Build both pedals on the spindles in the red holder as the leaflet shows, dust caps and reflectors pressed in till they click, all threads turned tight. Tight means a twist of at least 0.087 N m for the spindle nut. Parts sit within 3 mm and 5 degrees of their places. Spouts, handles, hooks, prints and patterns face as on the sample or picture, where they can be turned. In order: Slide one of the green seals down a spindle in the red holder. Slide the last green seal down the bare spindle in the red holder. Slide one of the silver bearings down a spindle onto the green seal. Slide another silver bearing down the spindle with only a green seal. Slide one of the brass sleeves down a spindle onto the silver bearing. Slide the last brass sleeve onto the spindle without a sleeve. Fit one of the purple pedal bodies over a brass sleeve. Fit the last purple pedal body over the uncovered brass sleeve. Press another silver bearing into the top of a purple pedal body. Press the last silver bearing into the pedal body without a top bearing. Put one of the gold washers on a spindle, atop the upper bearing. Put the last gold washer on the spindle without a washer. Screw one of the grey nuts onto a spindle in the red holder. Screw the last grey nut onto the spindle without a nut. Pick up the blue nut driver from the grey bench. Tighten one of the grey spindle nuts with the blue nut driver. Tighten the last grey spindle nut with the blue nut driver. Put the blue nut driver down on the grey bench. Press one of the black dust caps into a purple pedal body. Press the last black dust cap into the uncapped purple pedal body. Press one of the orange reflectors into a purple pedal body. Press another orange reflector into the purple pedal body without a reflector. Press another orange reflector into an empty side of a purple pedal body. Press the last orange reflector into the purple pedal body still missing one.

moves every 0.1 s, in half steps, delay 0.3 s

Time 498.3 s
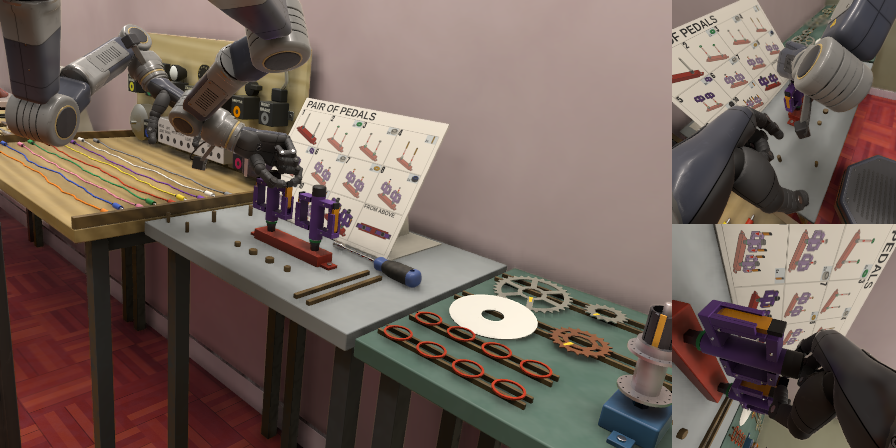C517 R486565510563552442570496572006t519531607i518560608m507545564r490542556l478542552e478497470 L421553538503588453400500493049t516497624i515410625m507457574r490460566l478461559e375540496

Rm500500506r500499506l501498504
R501498497504500505500m499500506r500499504l501499503
R501496497511500511500m499500506l501498504
R501492497518500518500r500500502l501498503
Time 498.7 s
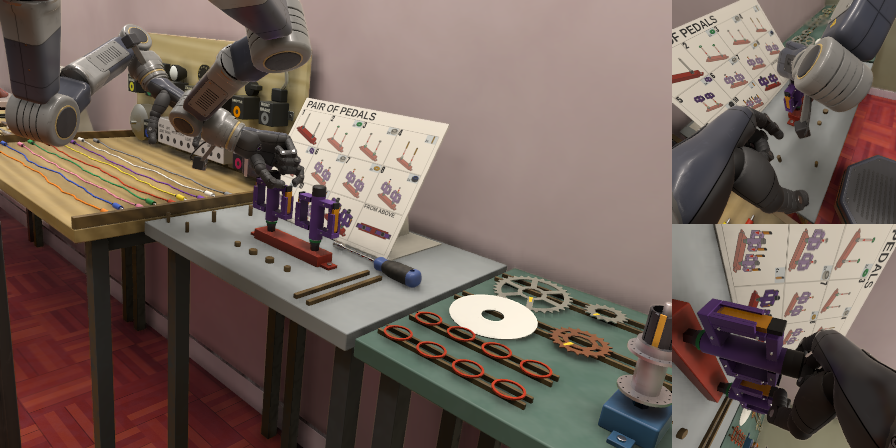C517 R486565510563552442570496572010t518529607i518564608m507544568r490541559l478541553e478497470 L421553538503588453400500493049t516497624i515410625m507457574r490460566l478461559e375540496

R501490497522500523500t499504500i500496500m500500503r500500505l500499504e556478488
R503490497523500525500t500505500i501495500
R502492495523500525500t500505500i501495500
R502494495523500525500i501495500
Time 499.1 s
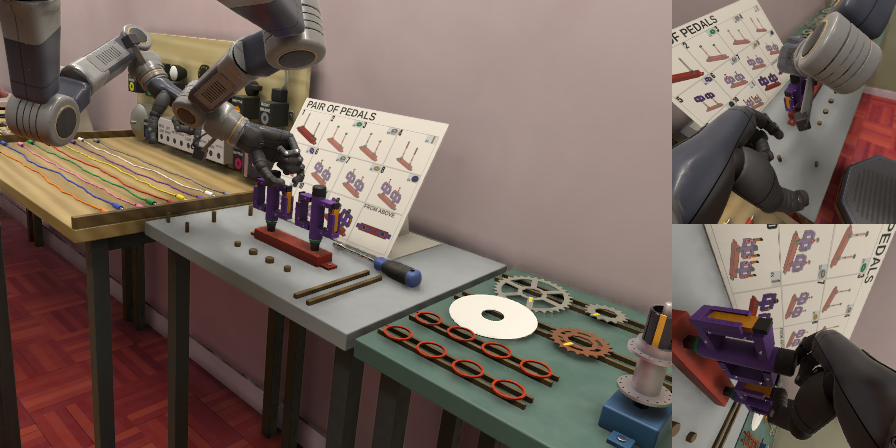C517 R485565511555566449570496571009t518530607i518564608m506544574r490541563l479538558e488494468 L421553538503588453400500493049t516497624i515410625m507457574r490460566l478461559e375540496

R502496495523500525500i501495500
R503498497523500525500i500495500
R501498497524502527500t499502500i500495500e548498465
R500498496524502527500t499503500i500495500
